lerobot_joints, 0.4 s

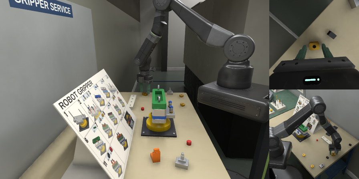R joints -22 64 82 0 34 -76, 575 138 808, 0 0 -100, -99 -15 0, 54. Torso joints 543. Base. Camera -294 848 1201, 77 -55 -32, -59 -81 -3
{"j1.pos": -22.1, "j2.pos": 64.0, "j3.pos": 81.7, "j4.pos": -0.3, "j5.pos": 34.3, "j6.pos": -76.2, "grip.pos": 49, "t1.pos": 543.0, "forward.pos": 0.0, "left.pos": 0.0, "turn_left.pos": 0.0}

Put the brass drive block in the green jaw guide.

{"j1.pos": -22.1, "j2.pos": 65.4, "j3.pos": 81.4, "j4.pos": -0.3, "j5.pos": 33.1, "j6.pos": -76.1, "grip.pos": 49, "t1.pos": 543.1, "forward.pos": 0.0, "left.pos": 0.0, "turn_left.pos": 0.0}
